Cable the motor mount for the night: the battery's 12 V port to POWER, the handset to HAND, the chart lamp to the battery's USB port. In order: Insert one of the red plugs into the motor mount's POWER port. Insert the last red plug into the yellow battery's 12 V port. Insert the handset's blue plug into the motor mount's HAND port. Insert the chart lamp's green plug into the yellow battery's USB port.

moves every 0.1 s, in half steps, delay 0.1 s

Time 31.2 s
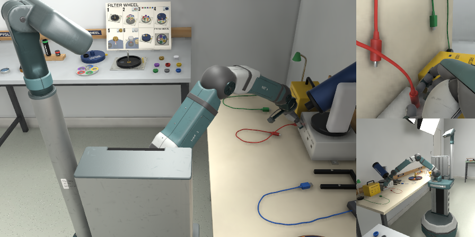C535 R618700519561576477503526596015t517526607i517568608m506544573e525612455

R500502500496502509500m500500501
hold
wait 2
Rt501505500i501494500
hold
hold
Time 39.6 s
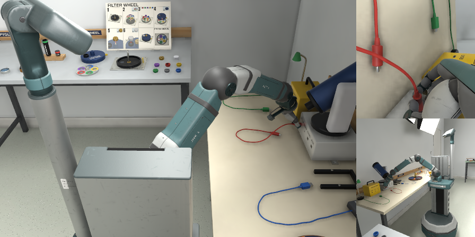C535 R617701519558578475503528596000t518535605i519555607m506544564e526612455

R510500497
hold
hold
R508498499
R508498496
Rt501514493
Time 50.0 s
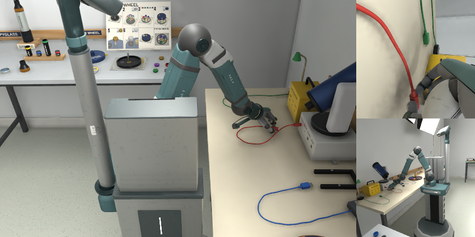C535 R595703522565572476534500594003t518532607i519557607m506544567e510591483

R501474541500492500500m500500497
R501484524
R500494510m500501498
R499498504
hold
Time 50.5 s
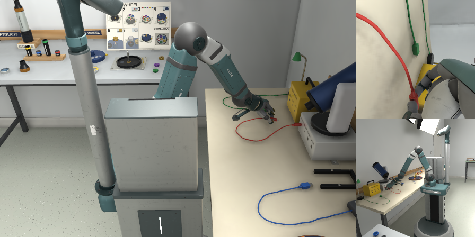C535 R595699530567572480529500596003t518533607i519557608m506545563e507590484

R499500502500500500500
hold
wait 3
R513500513490494503500
R527500527479486507500
R542502541468478508500
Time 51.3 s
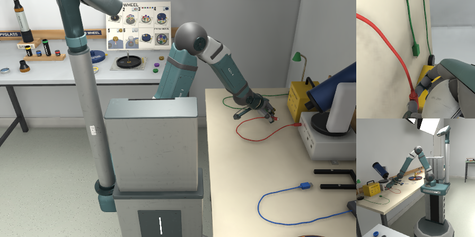C535 R597699531566572479526505596003t518533607i519557608m506545563e507590484

R550500550463472512500i501494497
R553498552463470512500t500504497i501493497
R552498551466470511500t500505496i501492496
R544500535475478509500t500506496
R536500518486488504500t501507496i502491495
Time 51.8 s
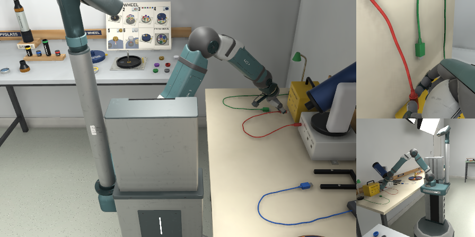C535 R611699544565570472498538592003t518533607i518557608m506545563e519598494

R521500506494494501500t500507495m500500499
Rt500506496
Rt500505496i501493496
Rt500502498i500495498
hold
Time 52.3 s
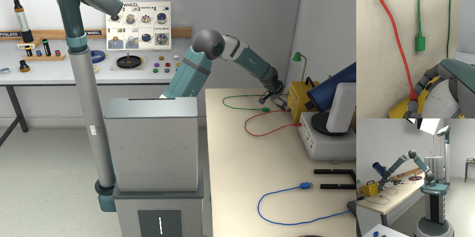C535 R614699545566570472496541591003t518533607i520557608m506545562e521599495

R506498499504504498500m500500501
R511496499505506497500
R511498499
R510502500
R510502500
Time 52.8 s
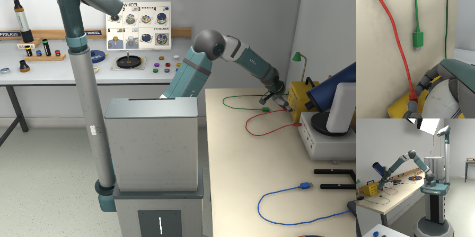C535 R616699545566569472499539592003t518533607i519557608m506545563e522600495

R507500501
hold
R503500500t500503498i501494497
Rt500504497i501493496
Rt500505497i501492496
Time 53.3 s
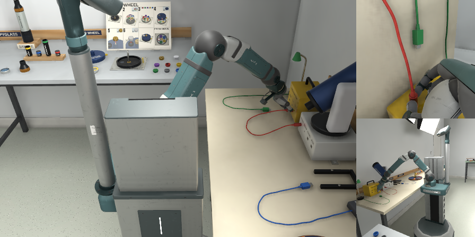C535 R617699545566569472499539592003t519533607i519557608m506545563e523600495

Rt500507496i501490495
R504500498t500511494i501487492
Ri502487492
R506502499t500513493i501485491m500500499
R506502499500502500500
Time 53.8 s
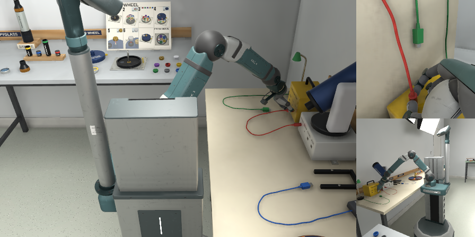C535 R617699544566569471499539592003t518533607i519557608m506545563e523600495

R507500498
hold
R504502498500500500500
hold
hold
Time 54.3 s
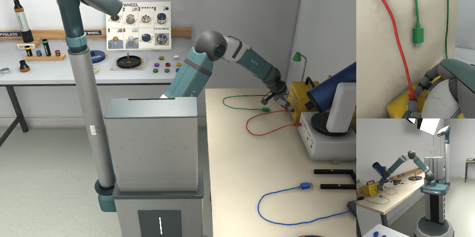C535 R617699545566569471499539592003t519533607i519557609m506545562e523600495

R508500499t501515492i503483490
R513500500t501518489i503481487
R516502500500502500500i504480487
R517502498t501519489
hold
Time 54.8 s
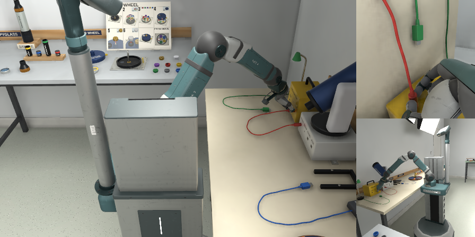C535 R619699545566569471500539592003t519533607i519557608m506545562e524601495

hold
hold
hold
hold
hold
hold
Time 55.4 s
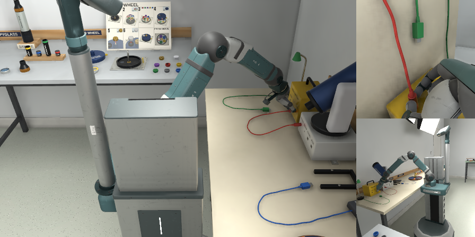C535 R620699544566569471500539592003t519532608i518556609m506545562e525601495

R502500501
R502502501
R502504501
R503500500
R503496500
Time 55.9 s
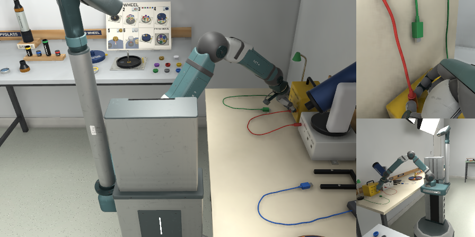C535 R620699545566569471500539592003t519532608i518556609m506545562e525602495

R503500500t500518489i504482487
R503504500
R503500500t500519488i504481486
R501496498
R500500500
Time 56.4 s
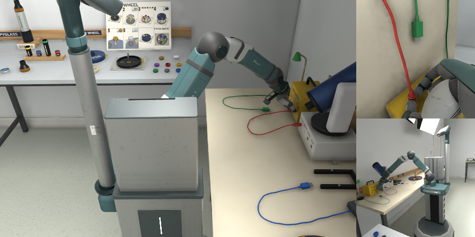C535 R620699545566569471500539592003t520532608i519556609m506545562e525602496

R500504500
R500502500t500518489i504482487
R500498500t499514492i503485490m500501499
Rt498510494i502488493
R503500500t498509494i502489493
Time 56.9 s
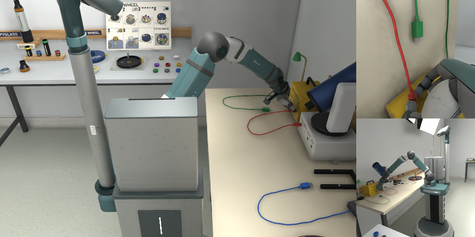C535 R620699545566569471500539592003t519532608i519556609m506546562e525602495

Rt499511493i503487492m500500501
Rt499510494i502488492
R502500501t499512493i503486491
Rt499514492i503485490
Rt500517490i504482488
R503502500t500518489i504481486
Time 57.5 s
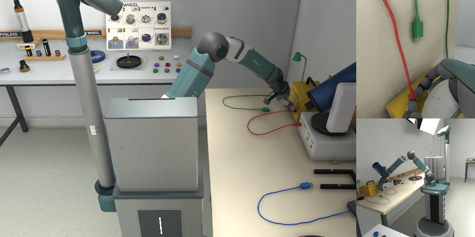C535 R620699544566569471500539592003t519533607i519556609m506546563e525602495

R503504500t501519488i504480485
R503500500t500519488
R503496500
R504500501
R504504501
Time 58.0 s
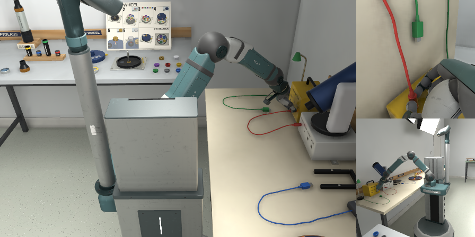C535 R620699544566569471500539592003t519533608i519556609m506546563e525602495

R504500501
R504496501
R504500501
R506504499
R506500499
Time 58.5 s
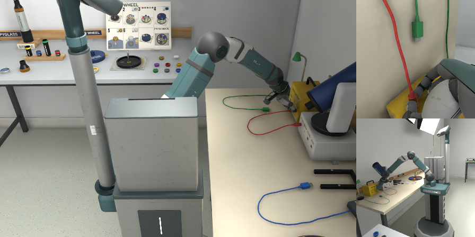C535 R620699544566569471500539592003t519533608i519556609m506546563e525602496

R504496501
hold
R504500501
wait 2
R503500500
R500500500
R497500500
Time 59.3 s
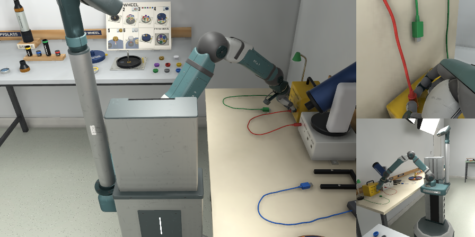C535 R620699544566569471500539592003t519533608i519556609m506546563e525602495

R494498501
Rt500515491i504483488
hold
R494500501t500517489i504481486
Rt501519488i505480485
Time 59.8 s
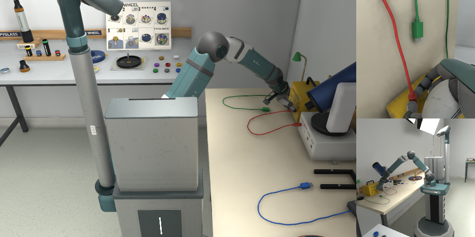C535 R620699544566569471500539592003t518533608i518556609m506546563e525601495

hold
hold
hold
R499498502
hold
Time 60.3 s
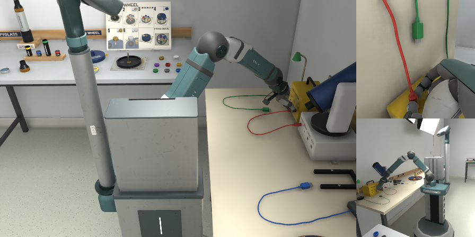C535 R619699544566569471500539592003t517533608i518556609m506546563e524601495

hold
hold
hold
hold
R504500501
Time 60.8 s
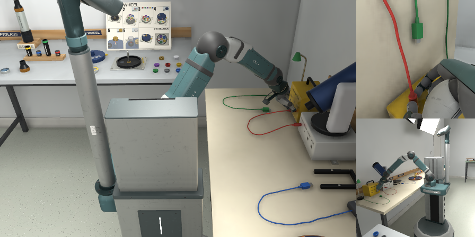C535 R619699545566569471500539592003t518533608i518556609m506546563e524601495

R508500499
R514498498500502500500t501518489i505481486
R517498498
R514500498
hold
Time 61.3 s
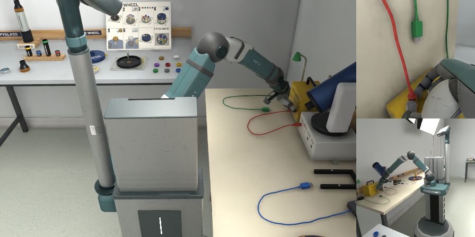C535 R620699545566569470500539592004t519532608i518556608m506546563e525602496

hold
R506500499t499509495i502490494
R499498502501500498500t499500500i500499500
Rt500498500i500502500
R497496500500500500500t500495501i499504500
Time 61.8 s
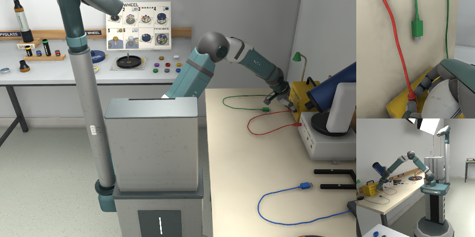C535 R620699544566569471501538592005t519532608i518557609m506546563e525601495

R494484501t499490499i499513499m500499503
R484468500500498500500t498489499i498515499m500498507
R475454493t498494499i499511499m500498507
R469452481t499499499m500499507
R465456467499502502500m500500505
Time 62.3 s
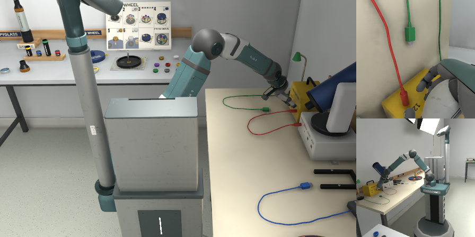C535 R616691543567569471500539592022t517521607i517572607m506543569e521598493

R464464459499504502500i500499500m500500504
R471474462
R479482471500504500500
R491492485
R498498493
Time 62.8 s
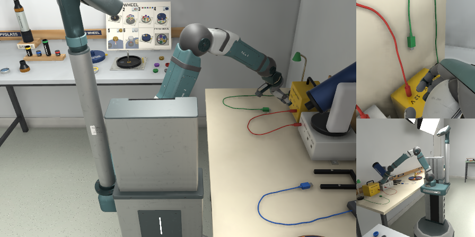C535 R609684535566569470502538592020t517522607i517571607m506543574e511592486

R501500498
hold
R500500500
hold
Rt500500501i500501502
Rt500495509i498508511
Rt501484516i498521517
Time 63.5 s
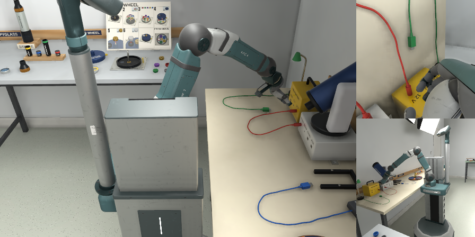C535 R609684535565569470502539592020t517522607i517572609m506543574e510591486

Rt501472516i499528514
Rt498471508i501522506
Rt499481502
Rt497492499i500506499
Rt499497499
hold
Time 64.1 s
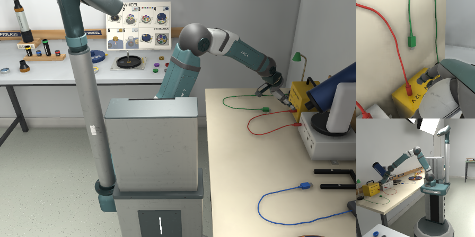C535 R609684535565569470502539592070t516489623i515604624m506543574e510591486

R499502502503502500500t500509501i500487501
R492506507510508500500t499516501i500489501
R484512513517516501500t499515501i500487501
R477520520529524502500t500512500i500488500
R471526523536530503500t500512500i500487500
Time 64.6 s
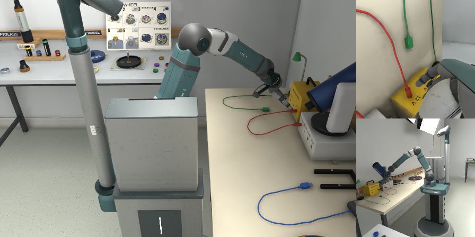C535 R607686537563572471510530595049t515503625i515592625m506543574e509591486

R470526525539530503500t500514500i500488500
R473522522536526503500t500512500i500488500
R479516517528520504500t500510500i500490500
R487512510518512504500t500507500i500495500
Rt500502500i500497500
